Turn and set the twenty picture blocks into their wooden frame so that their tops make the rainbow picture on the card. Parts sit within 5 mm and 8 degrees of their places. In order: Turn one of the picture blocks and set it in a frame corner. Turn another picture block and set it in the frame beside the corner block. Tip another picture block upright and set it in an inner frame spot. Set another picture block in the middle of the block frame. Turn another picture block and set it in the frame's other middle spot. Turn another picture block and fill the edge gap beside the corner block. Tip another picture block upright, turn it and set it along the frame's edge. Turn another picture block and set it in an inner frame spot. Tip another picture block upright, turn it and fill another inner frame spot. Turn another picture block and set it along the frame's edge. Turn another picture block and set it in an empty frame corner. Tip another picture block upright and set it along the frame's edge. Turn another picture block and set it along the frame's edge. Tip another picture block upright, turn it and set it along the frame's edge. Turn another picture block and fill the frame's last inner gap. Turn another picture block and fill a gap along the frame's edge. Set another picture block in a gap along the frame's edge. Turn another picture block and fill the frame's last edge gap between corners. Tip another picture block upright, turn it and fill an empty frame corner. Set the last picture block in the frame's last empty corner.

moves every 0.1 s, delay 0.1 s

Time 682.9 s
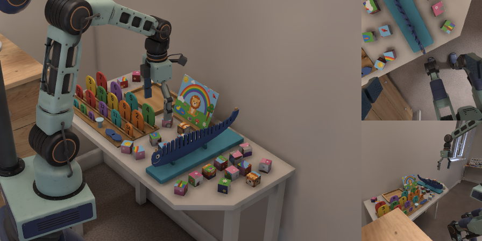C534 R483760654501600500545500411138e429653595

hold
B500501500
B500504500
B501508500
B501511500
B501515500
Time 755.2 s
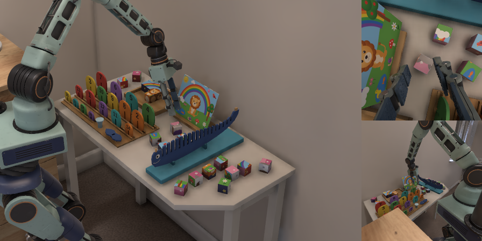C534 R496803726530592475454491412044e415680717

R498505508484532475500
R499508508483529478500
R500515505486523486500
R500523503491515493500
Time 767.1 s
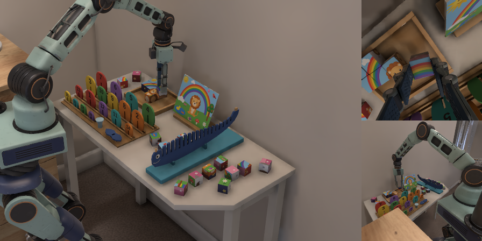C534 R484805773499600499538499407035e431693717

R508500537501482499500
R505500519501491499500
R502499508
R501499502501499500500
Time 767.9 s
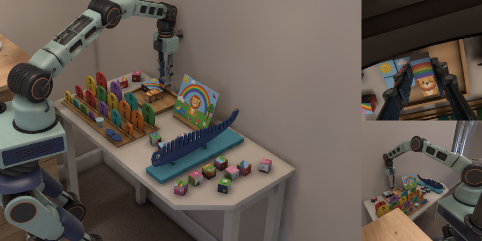C534 R487805790500600500563500423035e435708724

R498513501
R497512499
R497512498
R499511500
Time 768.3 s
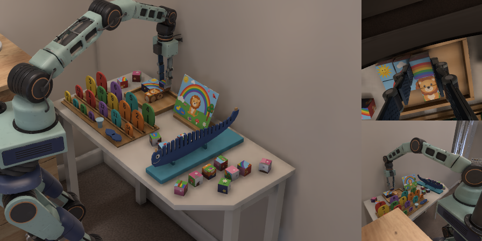C534 R486810790500600500563500423035e435710725

R499510501
R499509501
hold
R500501500
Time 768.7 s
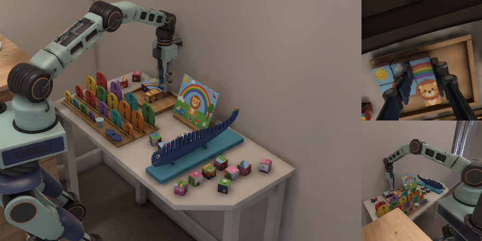C534 R485814790500600500563500423035e435712726

hold
hold
R500500500500500500510
R500500500500499500505
hold
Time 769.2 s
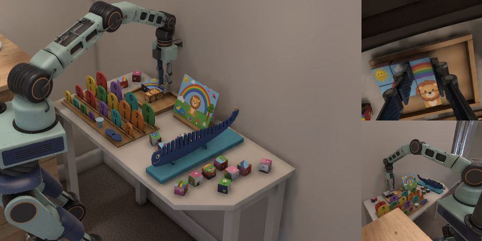C534 R485814790500600500563500423035e435712726

hold
R501495497500501500500
R502486492500502500500
R505470480501506499500
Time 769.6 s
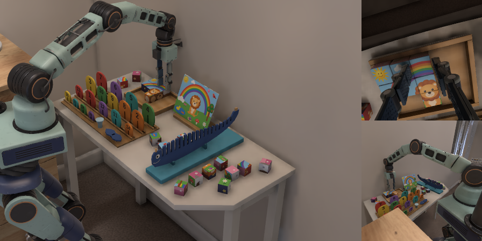C534 R485814790500600500564500423040e435711726

R508452463501510499500
R511442447501514499500
R514443438500517499500
R516457435500518499500
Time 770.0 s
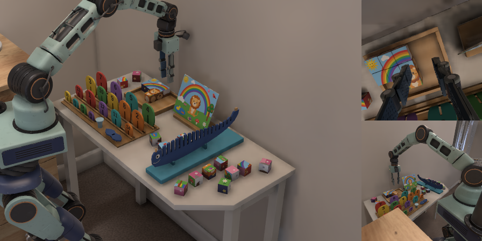C534 R489795775502600502552500415040e433691715

R518476435500518499500
R519493436499518500500
R521499438499518500500
R523500439500518499500
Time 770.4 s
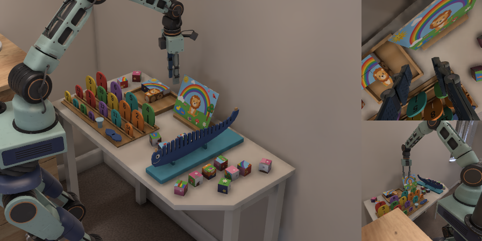C534 R496783747504600502528501404040e429675699

R524500441500518498500
R526500443499518498500
R529500445499519498500
R531500447499518498500
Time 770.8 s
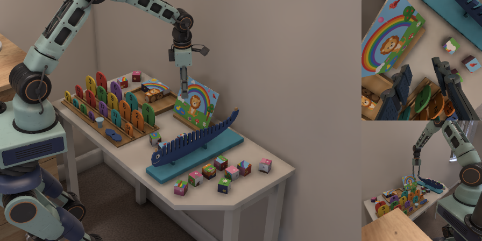C534 R507783721507600501501501400040e431672690

R533501448499518499500
R535501451500518499500
R538500452499518498500
R539500454499518498500
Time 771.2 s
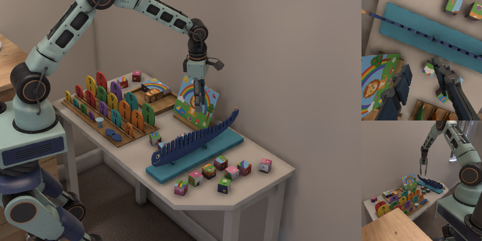C534 R521784698508600498473501404040e438675684

R541501455499518498500
R543510455499518498500
R544525457499518498500
R542543461499517498500
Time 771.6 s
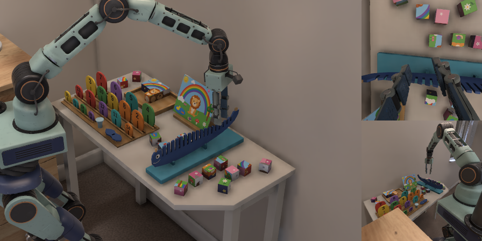C534 R539785678509599495448500415040e450685679

R540557464499515498500
R531556472499512498500
R518539484499507498500
R509519494499503498500
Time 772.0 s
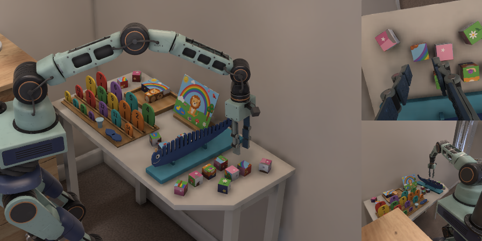C534 R555806663508599491430500428040e465710673

R504506499
R501502500
hold
hold
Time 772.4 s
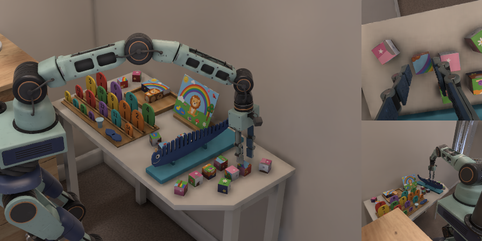C534 R557811661509599490428500430040e467715672

R500506500500501500500
R500512500
R500515499
R500513500
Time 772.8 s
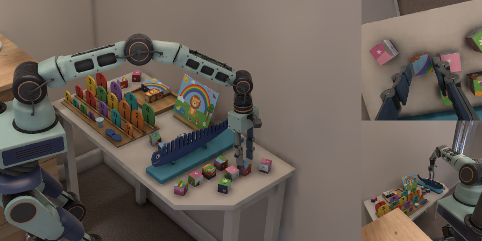C534 R557814661510599490428500431040e467717672

R500509500
R501505500
R500502500
hold
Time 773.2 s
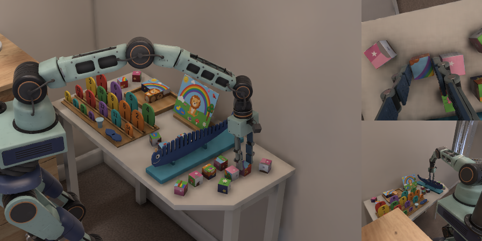C534 R557818661510599490428500431040e468719672

R500500500
R500500500500500500485
hold
hold
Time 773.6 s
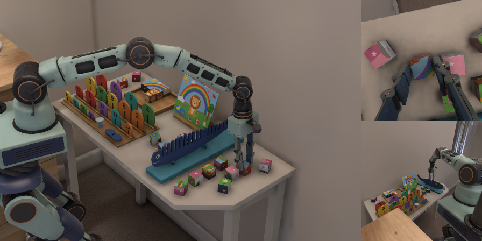C534 R557818661510599490428500431038e468719672

hold
hold
hold
R496490503500497500500
